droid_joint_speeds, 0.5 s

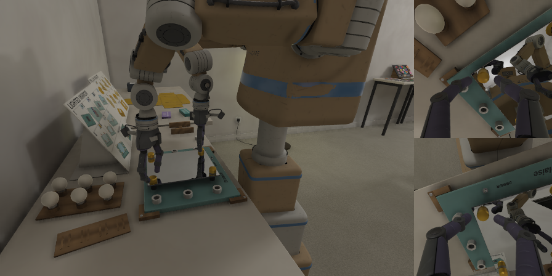R joints 92 -2 -114 113 -68 -8 124, 252 -73 73, 0 0 -100, 18 98 0, 39, tips 0 -29 147, 0 27 147. L joints 97 2 -124 80 -58 11 -123, 412 114 74, 0 0 -100, -38 -92 0, 39, tips 0 28 147, 0 -27 147. Torso joints 550. Base. Camera 308 679 425, -10 -91 -39, -99 10 1

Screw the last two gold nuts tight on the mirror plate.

[0.24, 0.19, -0.12, -0.01, 0.18, 0.20, -1.72, 0.72, 0.000, 0.002, 0.000, 0.000, -0.002, -0.001, -0.05, 0.35, 0.36, 0.51, -0.34, -0.29, 1.67, 0.73, 0.000, 0.000, 0.000, 0.000, 0.003, 0.001, -0.004, 0.000, 0.000, 0.000]
